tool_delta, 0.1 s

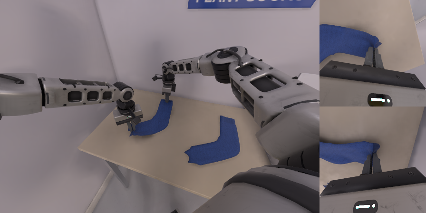R 47 419 543, 0 100 0, 21 0 98, 5. L -133 419 319, 0 100 1, -92 0 -40, 4. Base. Head -26 41. Camera 1334, 0 66 75, 100 0 0

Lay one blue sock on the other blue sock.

R500499458500500500501 L500500458500500500502 B500500500 E500500
